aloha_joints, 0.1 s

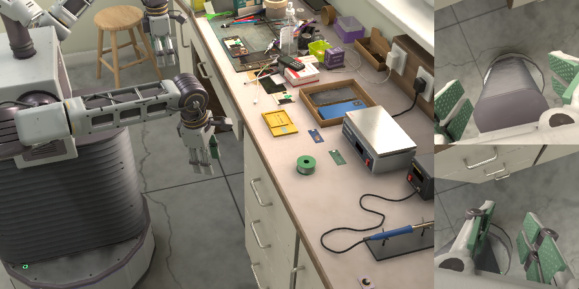R joints 13 126 -9 109 129 -76 43, 458 -479 305, 14 8 -99, -54 -83 -15, 45. L joints 127 16 -92 93 -54 97 -102, 426 -60 388, 0 0 -100, 0 -100 0, 112. Torso joints 47. Camera 280 -1437 1171, 16 75 -64, 97 -25 -5
[2.218, 0.281, -1.597, 1.619, -0.942, 1.688, -1.772, 1.00, 0.234, 2.205, -0.157, 1.908, 2.248, -1.322, 0.750, 0.40, 0.047]

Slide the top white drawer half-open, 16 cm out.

[2.217, 0.282, -1.597, 1.620, -0.942, 1.688, -1.772, 1.00, 0.181, 2.218, -0.152, 1.949, 2.237, -1.187, 0.938, 0.40, 0.048]
